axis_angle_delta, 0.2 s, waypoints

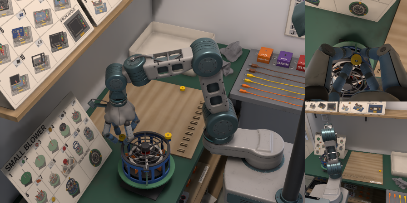R 536 169 1039, 0 -1 -100, -58 -81 1, 35, tips 0 -27 157, 27 0 157, 0 27 157, -27 0 157. Base. Camera -26 1258 2218, 29 -71 -64, -93 -36 -2

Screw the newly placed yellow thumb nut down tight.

position: 0.0 -0.1 0.0; rotation: 0.02 0.02 1.00 27.0; gripper: 3.6; thumb: 0.0 0.0 0.0; index: 0.0 0.0 -0.1; middle: 0.0 0.0 -0.1; ring: 0.0 0.0 -0.1
base: 0.0 0.0 0.0
